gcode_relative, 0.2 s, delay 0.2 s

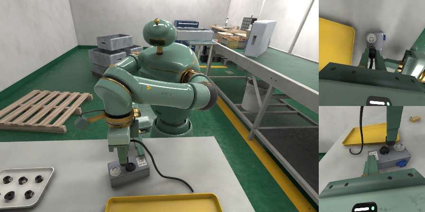R 591 356 59, 37 84 -40, 92 -40 0, 0. L 660 365 103, 1 0 -100, -60 -80 0, 18. Camera 821 659 466, -61 -60 -52, -72 69 4

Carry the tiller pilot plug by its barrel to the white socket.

T2 G91 G1 X5.1 Y-2.2 Z0.3 A0.1 B-0.1 C-8.2 S11.6
